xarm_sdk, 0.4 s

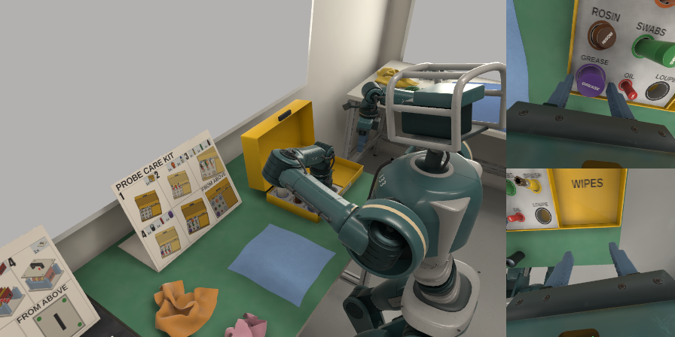R 336 -366 984, 2 -1 -100, 20 -98 1, 61. L 375 -105 856, 1 0 -100, 0 -100 0, 56. Base. Camera -109 932 1753, 49 -67 -56, -81 -59 0
right.set_servo_cartesian([336.0, -365.8, 983.8, 179.3, -0.8, 11.4])
right.set_gripper_position(468)
left.set_servo_cartesian([374.8, -105.2, 856.3, 179.9, -0.4, -0.1])
left.set_gripper_position(432)
base.move(0.0, 0.0, 0.0)

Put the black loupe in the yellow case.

right.set_servo_cartesian([336.0, -365.9, 983.7, 179.3, -0.8, 11.4])
left.set_servo_cartesian([374.5, -104.2, 876.0, 179.8, -0.4, -0.1])
